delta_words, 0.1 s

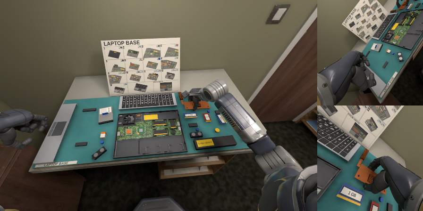R 184 550 480, 0 100 0, -9 0 100, 48, tips 15 16 124, 23 79 125, 6 79 125, -10 40 62, -21 39 55. L -384 389 205, 0 100 0, -34 0 -94, 13, tips 18 -27 107, 18 -67 108, 6 -44 74, -10 -40 66, -21 -39 60. Base. Camera 1430, 0 76 65, 100 0 0

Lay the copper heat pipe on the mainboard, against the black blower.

R right 0 tipaway 0 close 15t503537489i498479496m500481495r500500497l500500499 L right 0 open 1m500500500l500500500 B500500500
